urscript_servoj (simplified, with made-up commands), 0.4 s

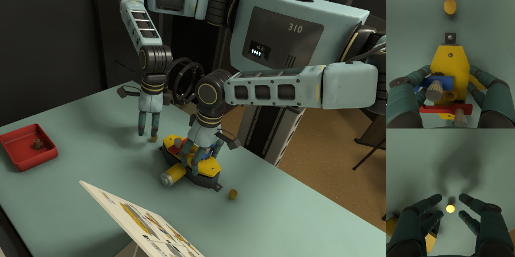R joints 97 54 -113 121 -100 75 22, 409 -203 56, 6 -6 -100, -70 -72 0, 29, tips 19 -23 131, 19 23 131, -19 23 131, -19 -23 131. L joints 101 14 -115 101 -83 65 84, 400 -7 59, 0 -3 -100, 100 0 0, 63, tips 19 39 131, 19 -41 131, -19 -41 131, -19 38 131. Torso joints 706. Base. Camera 796 229 524, -65 -45 -62, -64 76 12
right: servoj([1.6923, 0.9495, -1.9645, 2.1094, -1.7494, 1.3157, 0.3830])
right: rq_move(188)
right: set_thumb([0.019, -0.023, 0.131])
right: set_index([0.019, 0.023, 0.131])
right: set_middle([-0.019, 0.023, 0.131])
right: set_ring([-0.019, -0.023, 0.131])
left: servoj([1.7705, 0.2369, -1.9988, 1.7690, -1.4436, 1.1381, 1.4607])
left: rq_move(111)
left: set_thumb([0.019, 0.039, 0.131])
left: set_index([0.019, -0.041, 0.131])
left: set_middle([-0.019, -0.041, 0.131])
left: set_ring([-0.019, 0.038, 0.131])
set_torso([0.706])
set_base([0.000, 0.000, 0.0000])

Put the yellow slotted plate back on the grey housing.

right: servoj([1.6926, 0.9502, -1.9647, 2.1108, -1.7501, 1.3158, 0.3840])
right: set_middle([-0.019, 0.024, 0.131])
right: set_ring([-0.019, -0.024, 0.130])
left: servoj([1.7661, 0.2331, -2.0007, 1.7653, -1.4465, 1.1363, 1.4618])
left: rq_move(145)
left: set_thumb([0.019, 0.014, 0.127])
left: set_index([0.020, -0.002, 0.120])
left: set_middle([-0.018, -0.002, 0.120])
left: set_ring([-0.018, 0.001, 0.120])
set_base([0.000, 0.000, -0.0001])
